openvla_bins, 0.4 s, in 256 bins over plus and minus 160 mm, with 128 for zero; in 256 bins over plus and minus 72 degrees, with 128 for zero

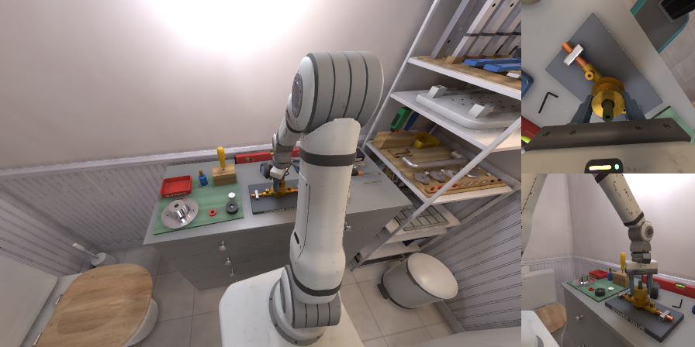R 81 49 771, 0 71 71, -47 62 -62, 53. Base. Camera 664, 0 -71 -70

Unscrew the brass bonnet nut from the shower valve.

128 127 128 127 67 67 99 128 128 128
